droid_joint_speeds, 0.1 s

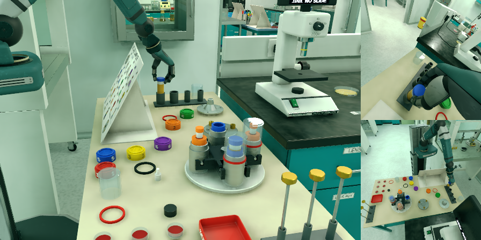R joints -3 39 105 10 21, 617 60 118, -17 21 -96, 95 -23 -22, 27, tips 16 25 125, 21 67 125, 4 67 126. Torso joints 643. Base. Camera 67 -1152 485, 43 81 -39, 88 -47 0

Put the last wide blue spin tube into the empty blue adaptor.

[0.00, -0.09, 0.02, 0.08, 0.00, 0.88, 0.000, 0.000, 0.000, 0.000, 0.000, 0.000, 0.000, 0.000, 0.000, 0.001, 0.000, 0.000, 0.00]
